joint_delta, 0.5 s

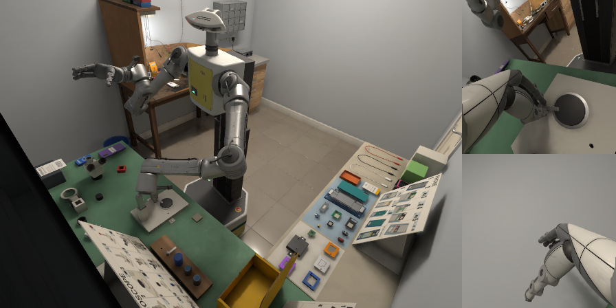R joints 45 17 -38 129 -26 -74 126, 612 -4 554, 66 75 4, 71 -65 27, 104, tips 9 -10 133, 25 112 135, 7 113 135, -11 113 131. L joints 45 58 -60 99 105 -64 -74, 541 243 40, 1 0 -100, 34 94 0, 6, tips 17 -39 134, 25 -59 135, 6 -62 135, -11 -47 60. Torso joints 790. Base. Camera 792 1044 956, -52 -59 -62, -78 62 7

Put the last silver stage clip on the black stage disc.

L500500500500500500500512t499505500i500492500m501495500r500503509
